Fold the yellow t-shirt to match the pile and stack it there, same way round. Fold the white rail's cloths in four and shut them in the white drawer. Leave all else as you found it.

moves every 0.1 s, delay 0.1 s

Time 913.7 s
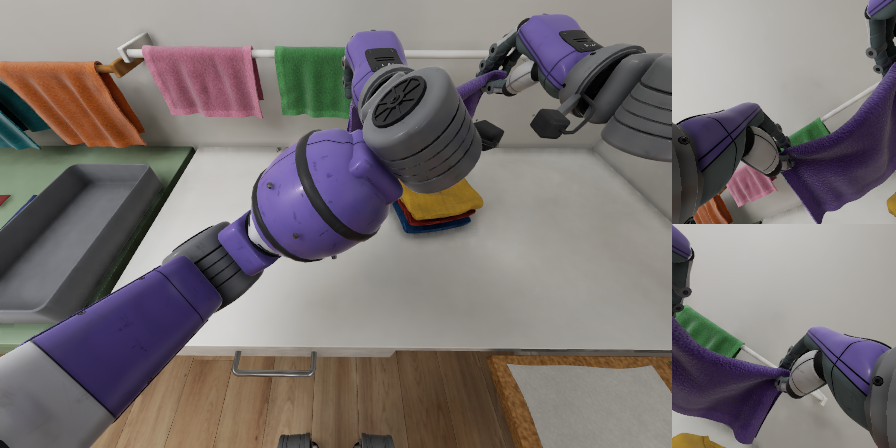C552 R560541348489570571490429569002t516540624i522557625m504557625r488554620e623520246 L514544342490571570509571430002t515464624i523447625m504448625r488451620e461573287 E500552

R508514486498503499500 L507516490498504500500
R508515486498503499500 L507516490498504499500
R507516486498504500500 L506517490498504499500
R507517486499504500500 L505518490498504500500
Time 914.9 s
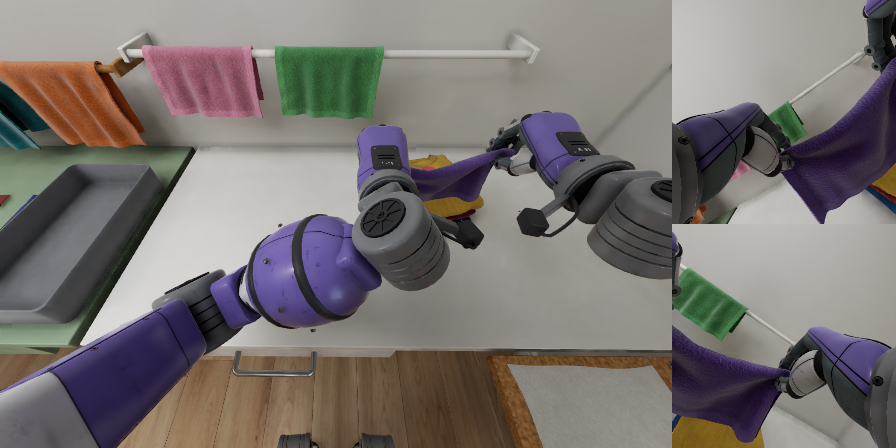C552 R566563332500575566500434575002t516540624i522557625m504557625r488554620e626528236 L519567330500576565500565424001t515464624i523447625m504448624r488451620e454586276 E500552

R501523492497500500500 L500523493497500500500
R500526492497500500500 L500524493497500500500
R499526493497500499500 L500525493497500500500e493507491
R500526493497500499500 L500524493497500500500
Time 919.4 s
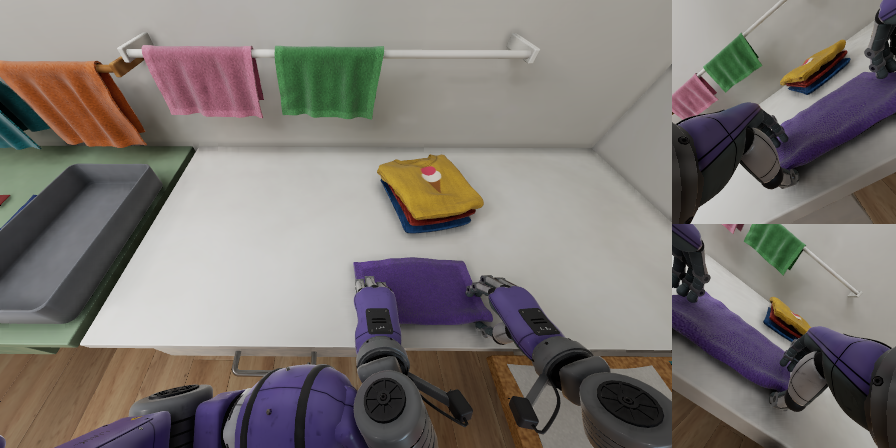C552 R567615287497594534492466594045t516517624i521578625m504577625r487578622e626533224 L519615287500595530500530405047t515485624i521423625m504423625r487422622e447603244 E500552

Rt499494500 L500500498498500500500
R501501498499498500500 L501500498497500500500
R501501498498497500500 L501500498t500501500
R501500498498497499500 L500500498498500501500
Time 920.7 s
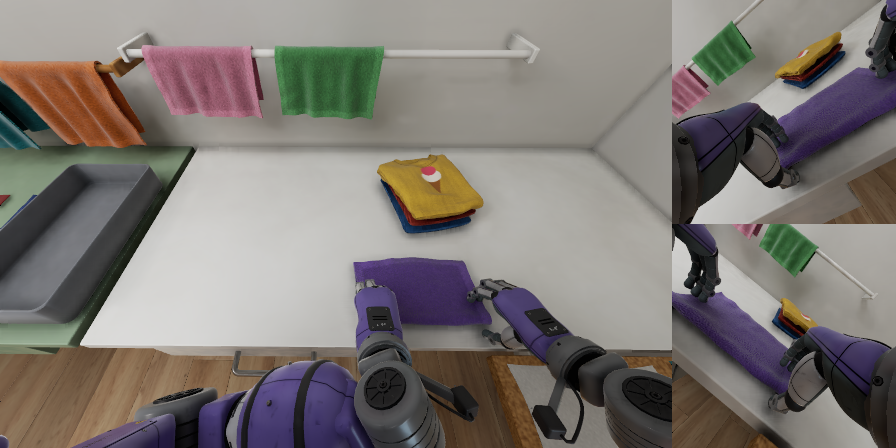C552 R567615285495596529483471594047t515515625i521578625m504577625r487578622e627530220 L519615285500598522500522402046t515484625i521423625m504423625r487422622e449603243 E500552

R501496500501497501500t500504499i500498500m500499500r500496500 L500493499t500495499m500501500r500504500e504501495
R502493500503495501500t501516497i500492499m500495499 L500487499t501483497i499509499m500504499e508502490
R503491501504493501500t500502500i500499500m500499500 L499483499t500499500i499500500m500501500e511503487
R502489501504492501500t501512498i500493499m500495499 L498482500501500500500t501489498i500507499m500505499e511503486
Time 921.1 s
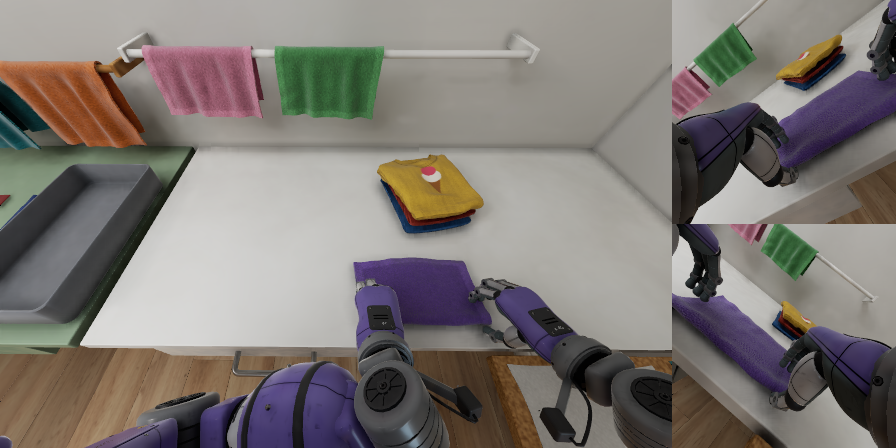C552 R568613285493595531479468592033t515525623i521572625m504574625r487574622e626527216 L519612285500598522500522402032t516474623i521428625m504426625r487426622e452604240 E500552

R502488502504492501500t499495501i500501500m500500501 L497482503503500500500t499506502i501498501m500501501e510503487
R501488503504492501500 L496483505505500500500t499505501e507502490
R501488506504495501500i500503501 L494483509505500500500i500497501e503500498
R500486509505499502500 L492482514505500500500t500503500
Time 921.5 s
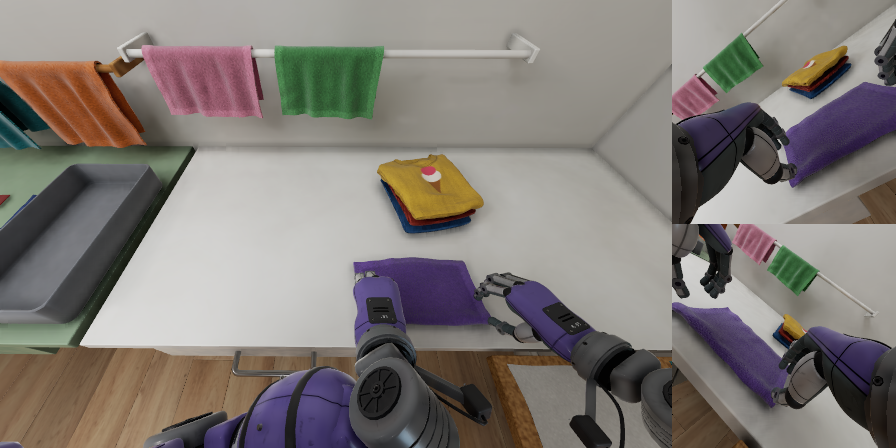C552 R568608287487593536469462587035t515522624i521572625m504573626r487574622e625524210 L517604286500596527500527404036t515478625i521427626m504427625r487426622e455605236 E500552

R497485514505501502500 L491482518506500500500
R496484519506502502500 L490482521507500500500
R494483524506502502500 L489482523507500500500
R493483528506502502500 L488481524507500500500
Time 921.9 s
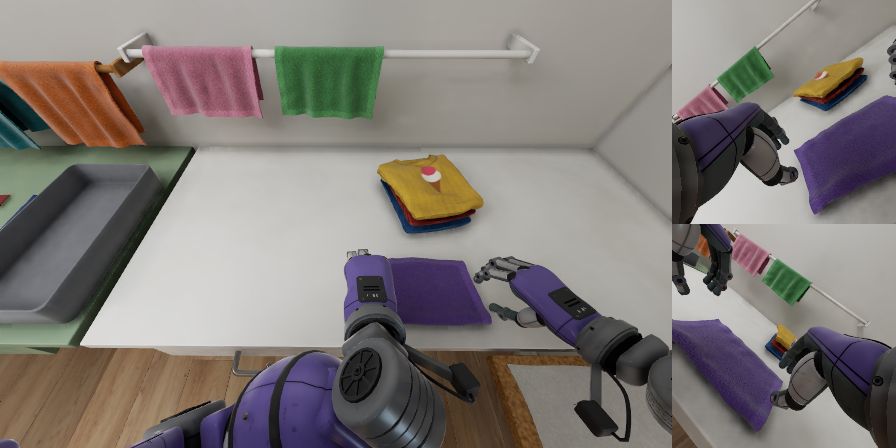C552 R567601293486589543471455584037t515521624i521573626m504573626r487574622e626525212 L514596294500594535500535406038t515480624i521427626m504427626r487426622e453604242 E500552

R492482529506502502500 L487480523507500500500e491495519
R492482528507502502500 L486479521506500500500e491494518
R489481526508503502500 L485478520507499500500e490494516
R488481524508504502500 L484478520507500500500
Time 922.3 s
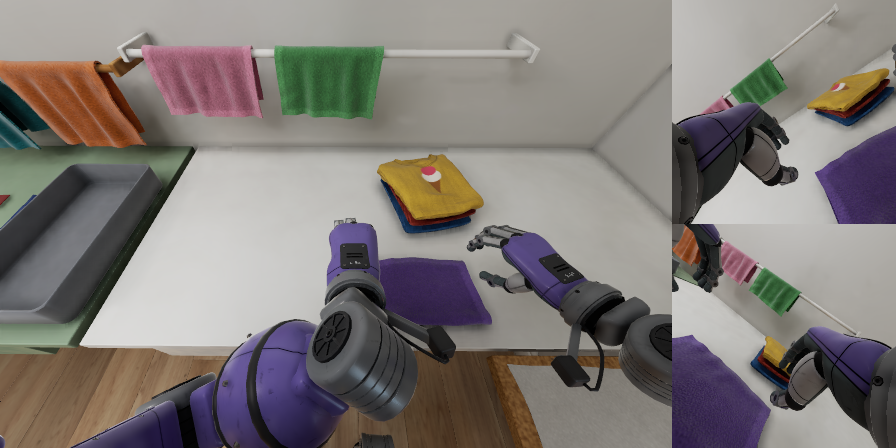C552 R564593306484584552475446580037t515521624i521573626m504573626r487574622e627529220 L508587304500590544500544410038t515480624i521427626m504427626r487426622e450601249 E500552

R486482522508504502500 L482479520507500501500
R483481522508504501500 L481477521507500500500
R481481521508504501500 L481477521507500500500
R480481521508504502500 L480477521507500500500
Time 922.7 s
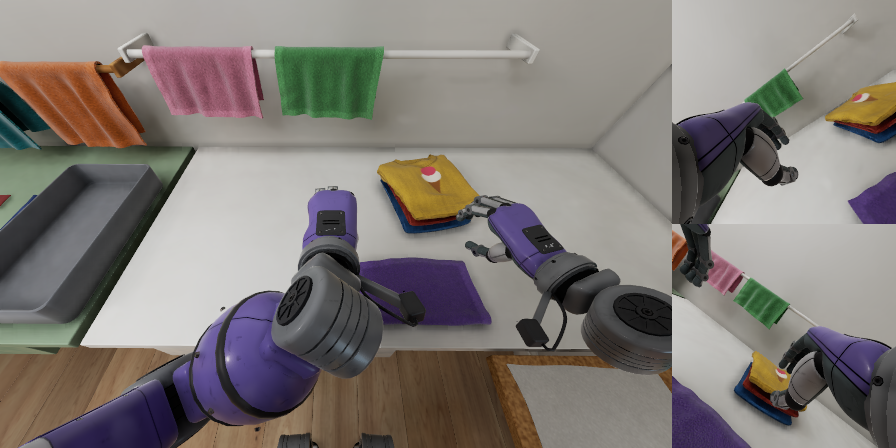C552 R557585316486577562481437575037t515521624i521573626m504573626r487574622e626533231 L500577314500585553500553415038t515480624i521427626m504427626r487426622e444599255 E500552

R479481521508504502500 L480478521507500500500e482491514
R477481522509504501500 L480478521508500500500e481490514
R477482522509504501500e488510541 L481479522508500500500e482490512
R477481522509505502500 L481479523508500500500e482490510
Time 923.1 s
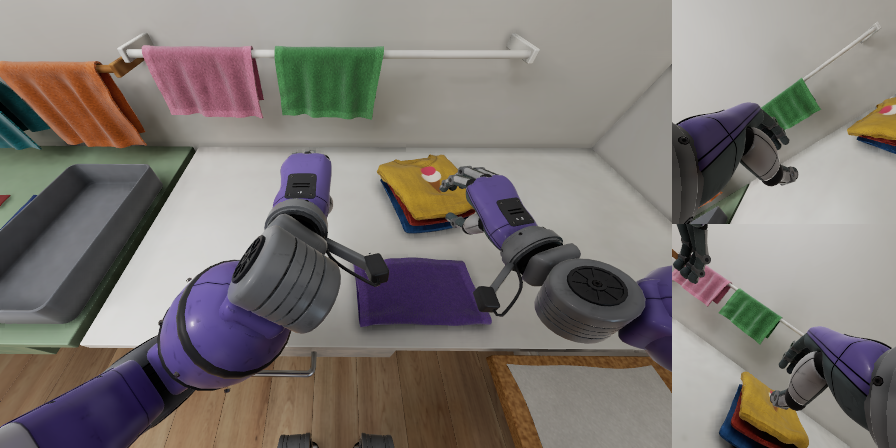C552 R548577325488569571487428568037t515521624i521573626m504573626r487574622e622538247 L492567323500579561500561421038t515480624i521427626m504427626r487426622e436595260 E500552

R477481522509505502500 L482479524507500500500e483490509
R478483522508504501500 L483480524507500500500e485490509
R480483523508504501500 L485481524507500500500e486490508
R481483523508504502500 L487482524508500500500e487490508
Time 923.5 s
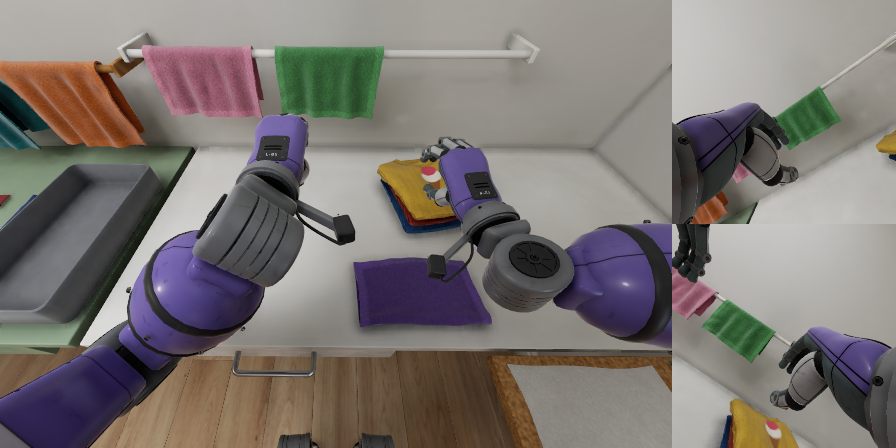C552 R538568336492558581493419558037t515521624i521573626m504573626r487574622e615541263 L484557335500571570500570429038t515480624i521427626m504427626r487426622e430590265 E500552

R483483523509504502500 L488483525508500500500e489491507
R484485524510503501500 L489484526507500500500e491491507
R486485524510502500500 L490484526507500500500e492491507
R487486523510501500500 L491485526507500500500e493491507
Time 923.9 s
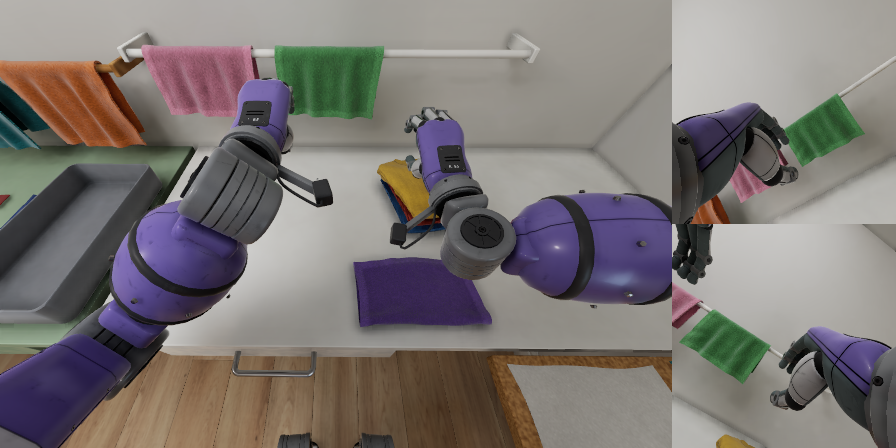C552 R532561346495548588497412548037t515521624i521573626m504573626r487574622e606544273 L480551344500565576500576435038t515480624i521427626m504427626r487426622e426586268 E500552

R487486523511501500500 L492486526507500500500e495492507
R488487523511501501500 L493486526507500500500e497492508
R489488523510502501500 L493488525506500500500e498493508
R490489522509502500500 L494488524506500500500e499493507
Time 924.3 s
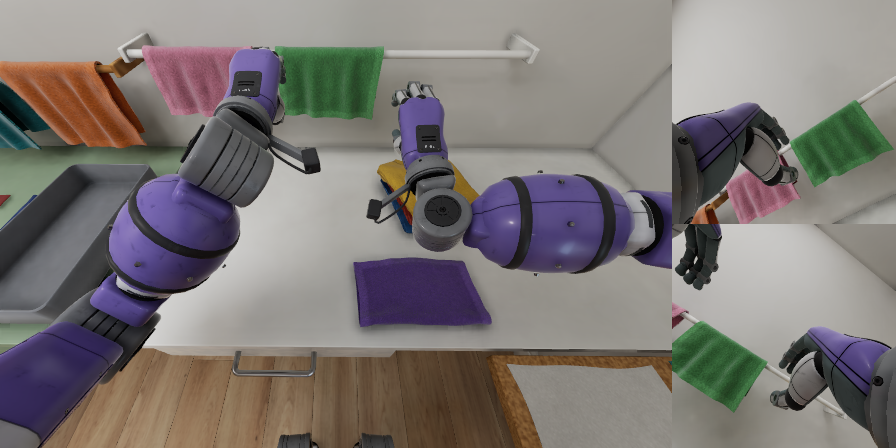C552 R526554357496532595499405532037t515521624i521573626m504573626r487574622e599545280 L476544357500556583500583444038t515480624i521427626m504427626r487426622e424583271 E500552

R491489521508501500500 L495489523506500500500e500493507
R492490520508501500500 L495490522506500500500
R493491520508501500500 L496491522505500500500
R493492519507501501500 L496491521505500500500
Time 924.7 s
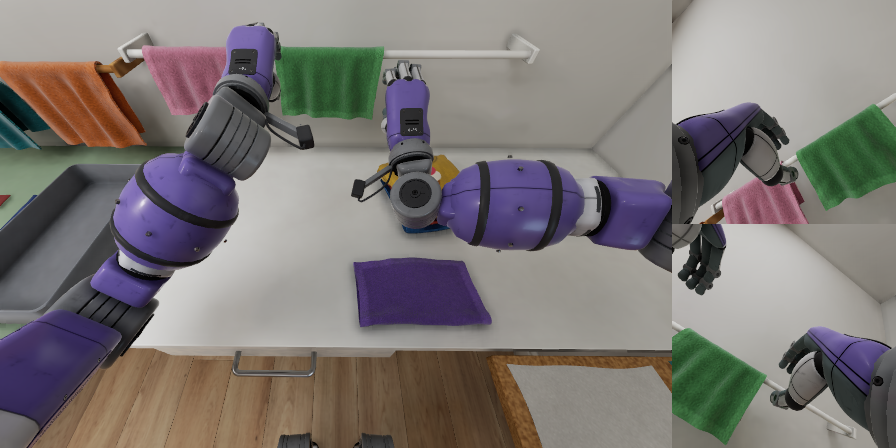C552 R523550365498522598499402522037t515521624i521573626m504573626r487574622e592546286 L474540366499550587500587450038t515480624i521427626m504427626r487426622e425580275 E500552

R494492517506501501500 L497492519504500500500
R494493516506501500500 L498493518504500500500
R495493515506501500500 L498493517504500500500
R496494513505500500500 L498495515504500500500
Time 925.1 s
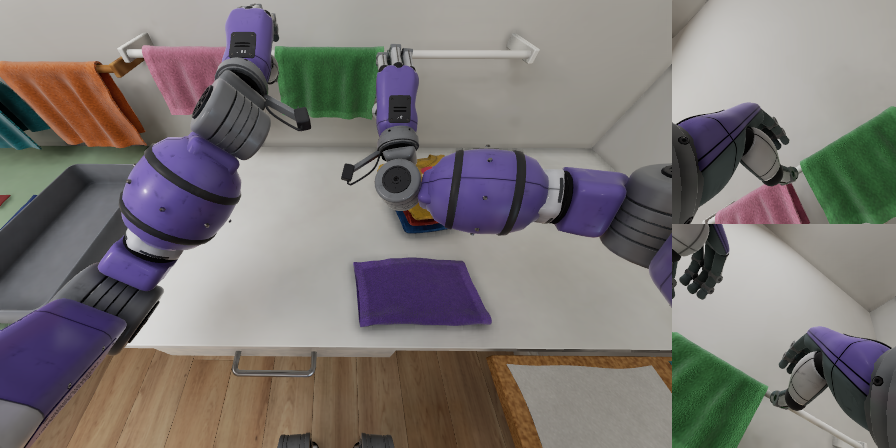C552 R520546373499512599500401512037t515521624i521573626m504573626r487574622e586548289 L473536375499545589500589455038t515480624i521427626m504427626r487426622e427578278 E500552

R497496507503500500500 L499497509
R499499502
hold
hold
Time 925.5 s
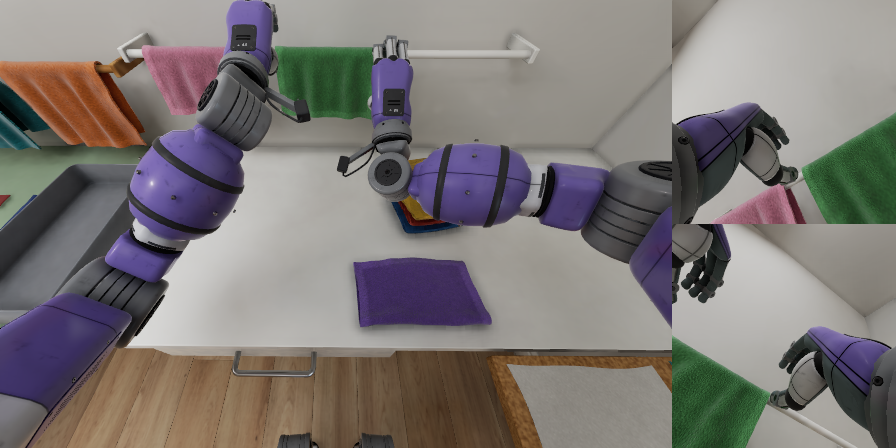C552 R519545375500509600500400509037t515521624i521573626m504573626r487574622e584548290 L472535378499542591500591458038t515480624i521427626m504427626r487426622e428578278 E500552

R500501507 L500503506
R501502513e494497504 L500505511
R501502516501500500500 L501506514
R501501515 L501506514
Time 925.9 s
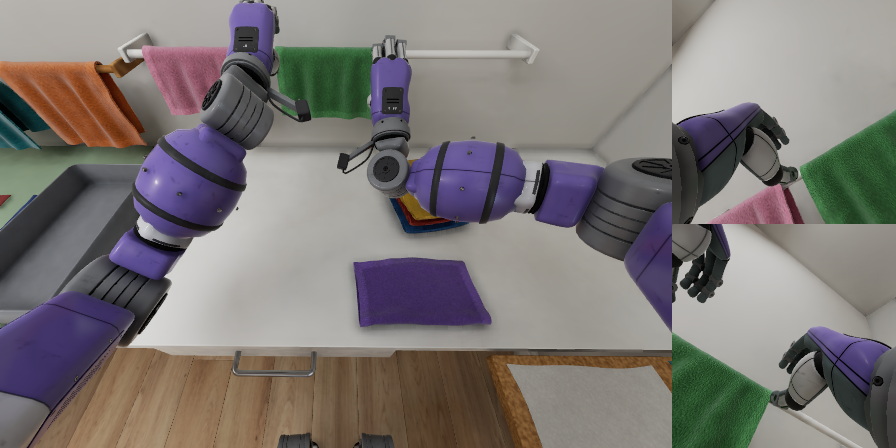C552 R519545380500508600500400508037t515521624i521573626m504573626r487574622e582547291 L472537382499542591500591458038t515480624i521427626m504427626r487426622e429578279 E500552

R500501514 L501506513e503498504
R501501515 L501506513501500500500e503498504
R501501515 L500506514
R500501515 L501506514
